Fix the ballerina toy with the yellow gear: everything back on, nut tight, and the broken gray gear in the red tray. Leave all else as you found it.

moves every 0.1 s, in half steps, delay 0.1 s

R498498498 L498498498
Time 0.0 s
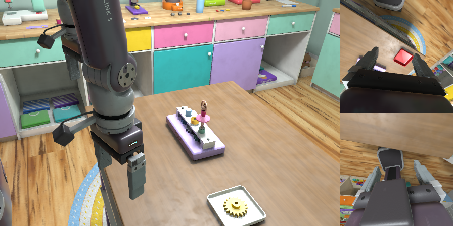C533 R478608356500600501568500427094e465483339 L445593426499600500432500573094e411481399

B502502495
B508507483
R500500500 B517513466
B525519451
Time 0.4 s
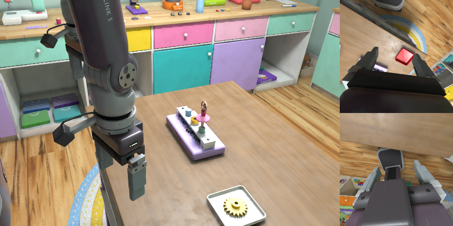C533 R480607355501600501564500423094e467483339 L450593427500600500436499577094e416481403

B530523441
B533525435
B533525434
L499498496 B531524437
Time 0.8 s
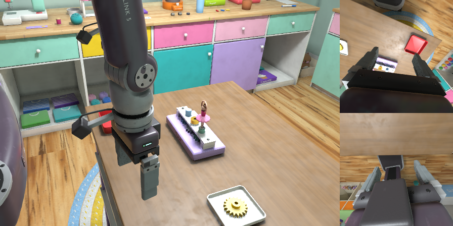C533 R487608357500600500550500414094e470483342 L470594432499600500450500586094e429481412

B526521446
B520516459
B513510474
hold
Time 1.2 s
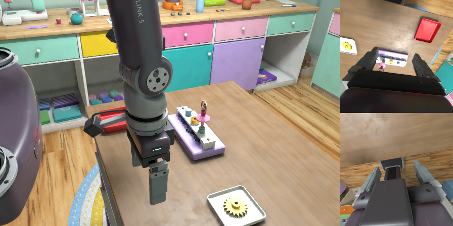C533 R492607354501600501537500407094e474483344 L487593432499600501463499593094e445482420

hold
hold
R500500502
hold
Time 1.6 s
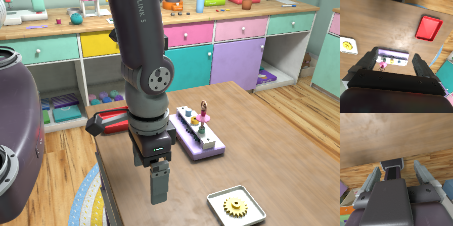C533 R493607354501600501536500407094e475483344 L487593432500600501464499593094e447482421

hold
hold
hold
hold
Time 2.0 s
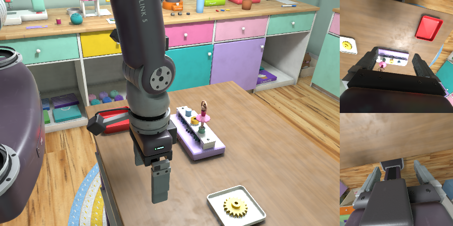C533 R493607355501600500537500407094e475483344 L488593432499600500464500593094e447482421

hold
L511504504500512500460
L525506504500528500460
L545512504500550500468
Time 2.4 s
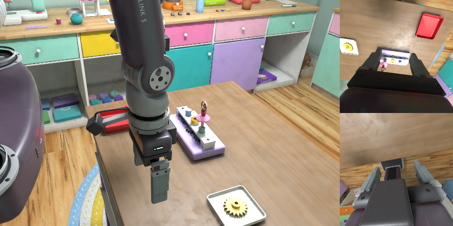C533 R493607355501600501537500407094e475483344 L489593432500600500470499595061e448482421

L564516505500570500500
L574518505500586500500
L582520506500596498500
L586522505500598498500
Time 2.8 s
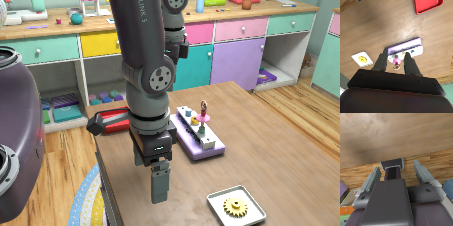C533 R493607355501600501536500407094e475483344 L503596433499600500525500597044e456489421

L586520505500598498500
L578520506500592498500
L570518506500580498500
L552512505500560498500
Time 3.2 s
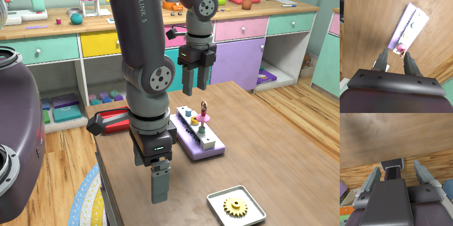C533 R493607355501600501536500407094e475483344 L522601433499600500586501551044e468504422

L531508505500536498500
L517506503500518498500
hold
hold
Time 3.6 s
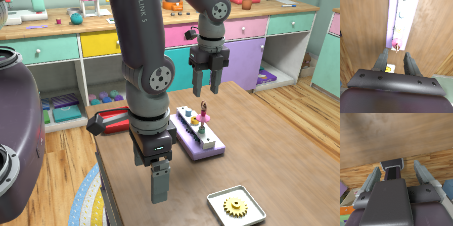C533 R493607355501600501537500407094e475483344 L526602433499600500594501535044e470507422

hold
hold
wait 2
L501502506
hold
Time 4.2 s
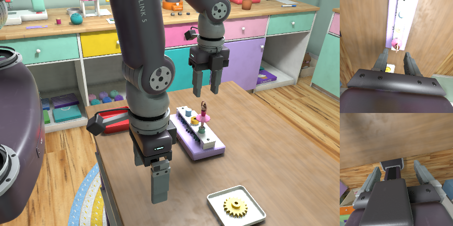C533 R493607355501600501536500407094e475483344 L526602434500600500593500536044e470507422

hold
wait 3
L503502504
hold
hold
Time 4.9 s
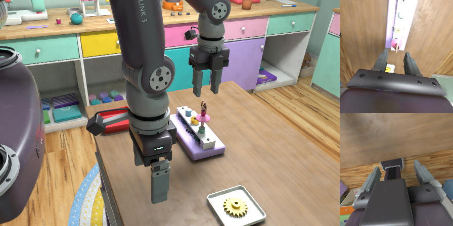C533 R493607355501600501536500407094e475483344 L527602434500600500593500536044e470507422

hold
L500512502
L501524504498498498500
L503540504493498497500
L503552504491500497500
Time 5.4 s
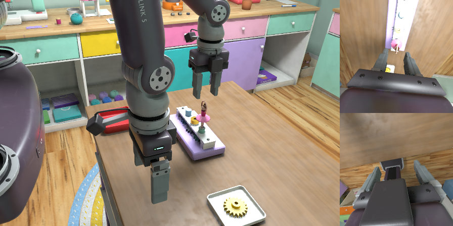C533 R493607355501600501536500407094e475483344 L526604434500600499593500536044e471509423

L502560502493500497500
L502556502495500497500
L500544502
L502530502498500498500
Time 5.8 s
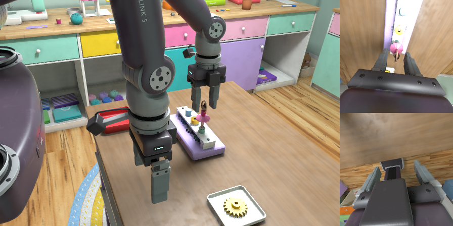C533 R493607355501600501537500407094e475483344 L527616434502600494593500536044e473516425

L502516502
L501506504
hold
hold
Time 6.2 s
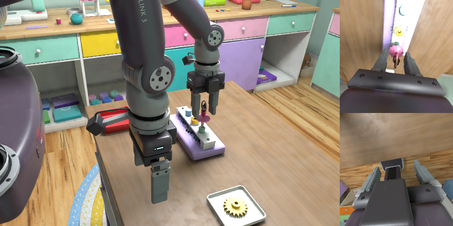C533 R493607355501600501536500407094e475483344 L527620434502600493593500536044e474519426

L500502502500500500491
hold
hold
L500502502500500500491
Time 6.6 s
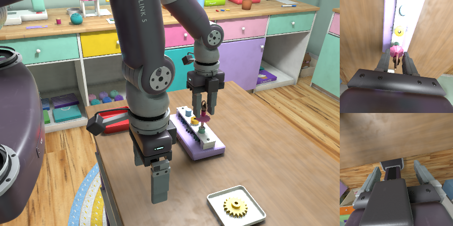C533 R493607355501600501536500407094e475483344 L527620434503600494593500536035e474519426

hold
L502502502500500500491
hold
L501502504500500500492
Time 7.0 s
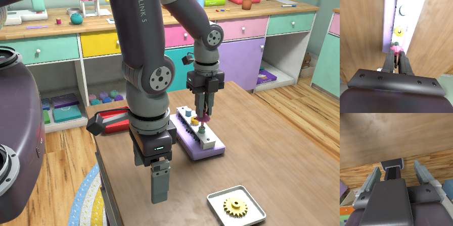C533 R493607355501600501536500407094e475483344 L527620434503600494593500536017e474519425

L501502504
hold
L500500502
L500494502500500500494
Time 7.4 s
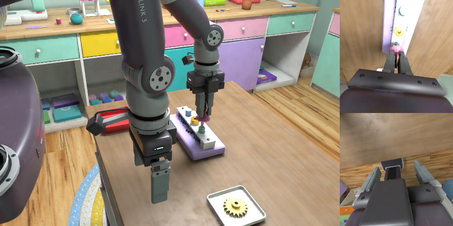C533 R493607355501600501536500407094e475483344 L527620434503600494593500536015e474519425

L502484502
L502472502
L501466504
L501470504
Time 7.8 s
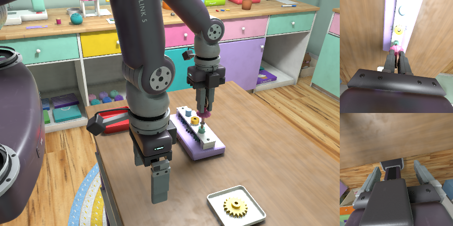C533 R493607355501600501536500407094e475483344 L527615434503600494593499536015e473516425

L500478502
L502490502
hold
hold
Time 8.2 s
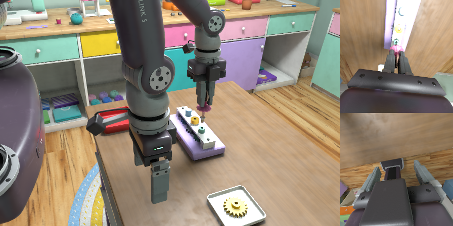C533 R493607355501600501537500407094e475483344 L527611434503600494593500536015e472513425

hold
hold
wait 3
L499488504500500502500
L494476509505500503500
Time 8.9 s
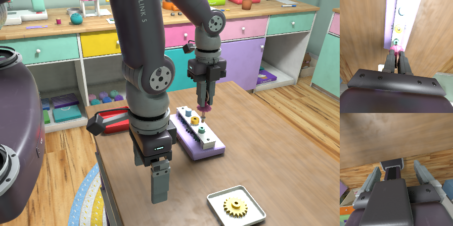C533 R493607355501600501536500407094e475483344 L527611434503600494593500536015e472513425

L478468524507500503500
L459470542507500503500
L441478557
L429486567503500504500
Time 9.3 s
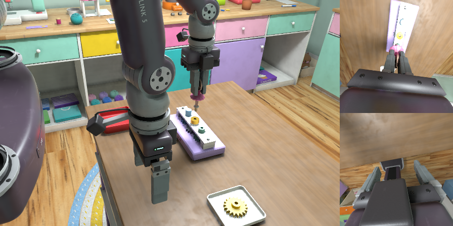C533 R493607355501600501537500407094e475483344 L520604440502600498593499536015e468506426

L425490572
L425492572
L429492567
L436492562502500502500
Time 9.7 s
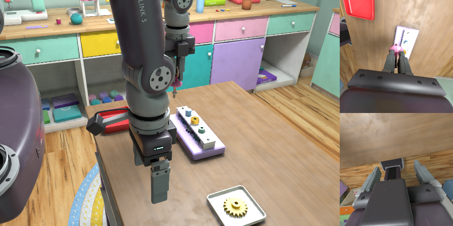C533 R493607355501600501537500407094e475483344 L504601455501600499593500536015e459498434

L451494547
L469498530
L489502516
L499502506500500502500
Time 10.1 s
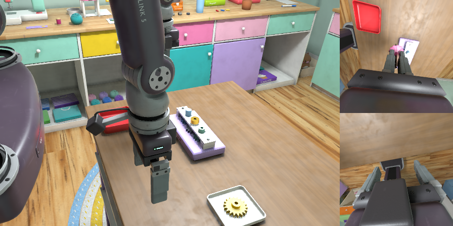C533 R493607355501600501536500407094e475483344 L495600463501600500593500536015e453494438

hold
hold
B500501501
B499505510
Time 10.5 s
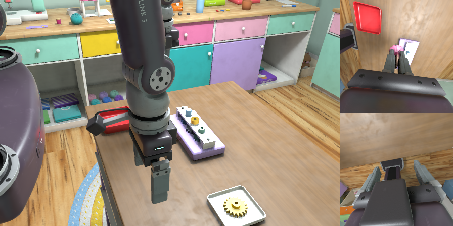C533 R493607355501600501537500407094e475483344 L495600463500600500593500536015e453494439

B496511527
B493518544
B490524555
B490526559
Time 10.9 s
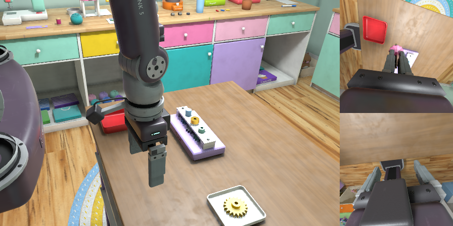C533 R489608368500600501545501411094e472483354 L480600476500600500589500545015e443494446

B491525557
B492520547
B495513530
B498506514
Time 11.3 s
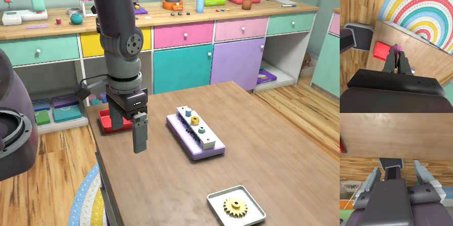C533 R478607389501600500559500419094e465483372 L452600495500600500581500559015e421494458

B500505513
B500512528
B498520544
B497526555
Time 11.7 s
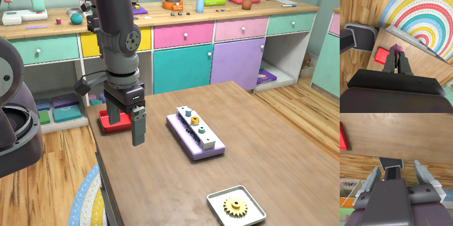C533 R476608397500600501564501423094e462483379 L443600500499600500577501564015e412494462

B497528560
B497526558
B498521548
B499514533
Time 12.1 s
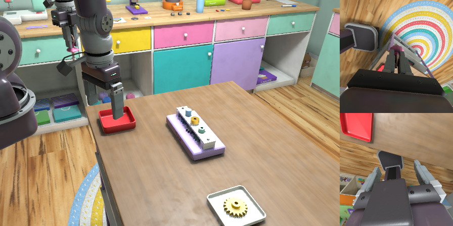C533 R458607420501600500576499436094e451483399 L408600516501600499565500576015e388494473

B500506514
hold
hold
hold
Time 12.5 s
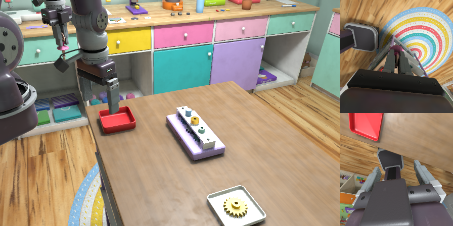C533 R456607424500600501579500439094e447483405 L402600518500600500562500579015e380493475

hold
hold
hold
hold
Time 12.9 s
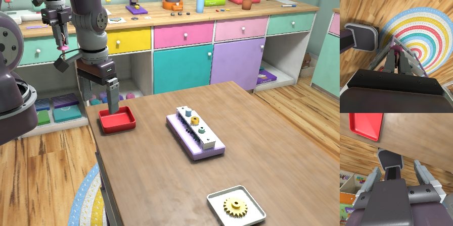C533 R456607424501600501579500439094e447483405 L402600518500600500562500579015e380494475

R515502503500510500460
R528502507500524500460
R548504516500544500466
R567506525500564500500
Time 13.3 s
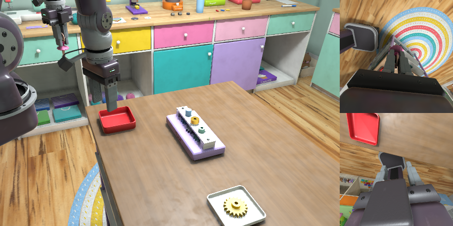C533 R459608425501600500570500429054e448484405 L402600518500600500562500579015e380494475

R586508529500580500500
R597510530500590500500
R599510531500594500500
R599508533500594500500
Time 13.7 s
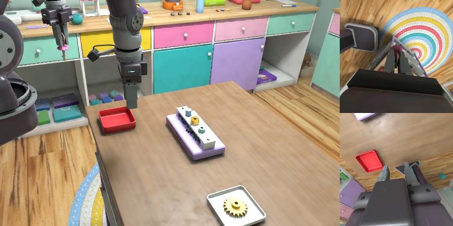C533 R478609431500600500516500401043e458488406 L402600518500600500562500579015e380494475

R599508533500594498500
R599508533500594498500
R599510533500594498500
R599510533500594498500
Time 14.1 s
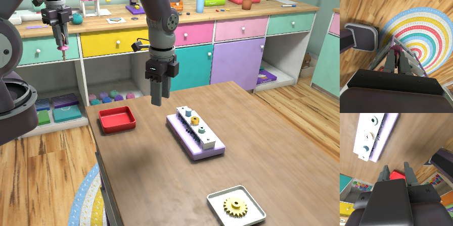C533 R499611438499600500447500415043e469496408 L402600518500600500562500579015e380493475

R599510531500592498500
R595514530500592498500
R573530524499584496500
R550544518499572496500
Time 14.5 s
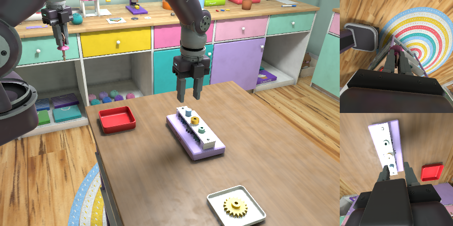C533 R519614444499600500405499469043e479509410 L402600518500600500562500579015e380493475

R528542511502550498500
R513532504502530498500
R504518501
hold
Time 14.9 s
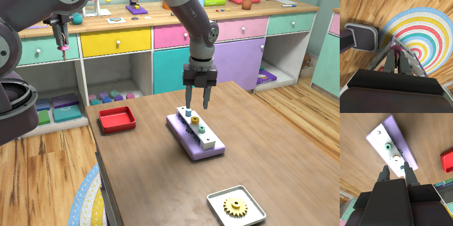C533 R524622446500600500400500502043e484519412 L402600518500600500562500579015e380494475

R502502500500500500500
R502502500
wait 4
R504502499
hold
hold
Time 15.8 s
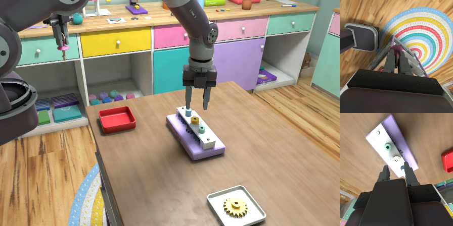C533 R524622446500600500400500502043e484519412 L402600518500600500562500579015e380494475

hold
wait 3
R502514500
R502528498
R501544496
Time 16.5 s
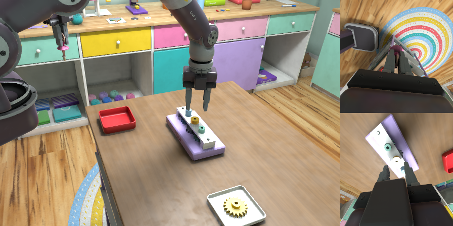C533 R524624446500600500400500502043e484520412 L402600518500600500562500579015e380494475

R502552498
R502548498
R502534500
R502518500
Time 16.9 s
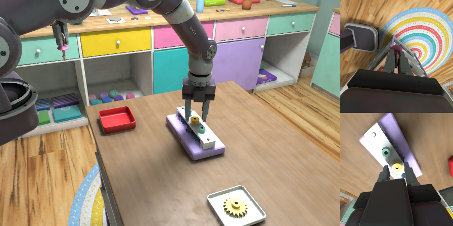C533 R524634445500600500400500502043e485528413 L402600518500600500562500579015e380494475

R502506500502500500460
R502502500502500500460
R502502500500500500463
hold
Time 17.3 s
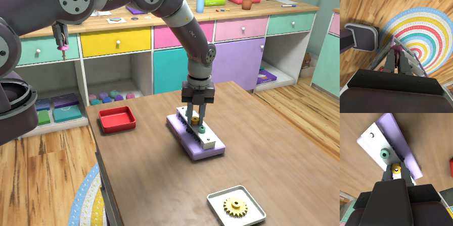C533 R524635445500600500400500502025e485529413 L402600518500600500562500579015e380494475

R504500501500492500500
R504500501500452500500
R504500501500410500500
R504500501500390500500
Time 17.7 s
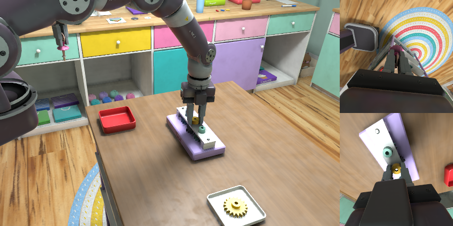C533 R524635445500600500403500477025e485529413 L402600518500600500562500579015e380494475

R504500501502388500500
R504500501502384502500
R504500501502384502500
R504500501502386502500
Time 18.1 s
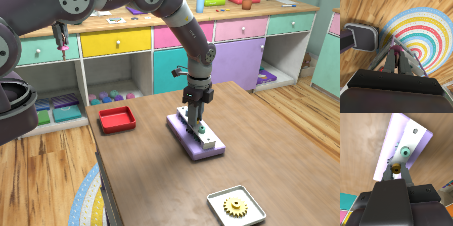C533 R524635445500600500453500412025e485529413 L402600518500600500562500579015e380494475

R504500501502386500500
R504500501502386500500
R504500501500384502500
R504500501502386502500
